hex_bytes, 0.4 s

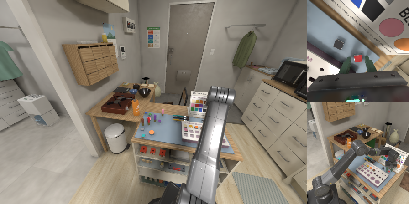R 513 600 666, 0 100 0, 85 0 53, 42. Base. Camera 639, 0 52 85, 100 0 0

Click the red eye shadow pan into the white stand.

7FE8038468008008009EF800800800
